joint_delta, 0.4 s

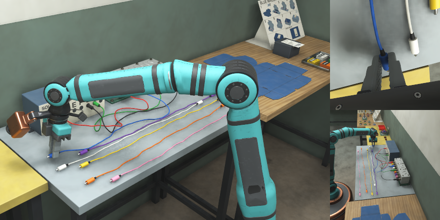R joints -22 11 94 8 69 -51, 723 299 36, 5 17 -98, -94 34 1, 13. Camera -126 1131 865, 41 -77 -49, -86 -50 6

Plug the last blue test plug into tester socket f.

R527477476471524680487
